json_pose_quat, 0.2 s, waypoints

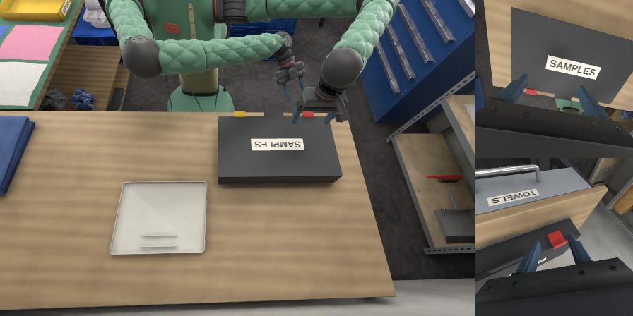R 489 499 101, 62 42 -66, -29 91 30, 54. L 706 474 242, 0 0 -100, 0 -100 0, 96. Base. Camera 1109 208 825, -42 5 -91, 2 100 4
{"right": {"position": [0.489, 0.499, 0.101], "rotation": [0.359, -0.083, 0.908, 0.199], "gripper": 0.054}, "left": {"position": [0.706, 0.474, 0.242], "rotation": [0.000, 1.000, 0.002, 0.002], "gripper": 0.096}, "base": [0.000, 0.000, 0.000]}

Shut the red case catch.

{"right": {"position": [0.469, 0.467, 0.119], "rotation": [0.343, -0.068, 0.922, 0.169], "gripper": 0.091}, "base": [0.000, 0.000, -0.001]}
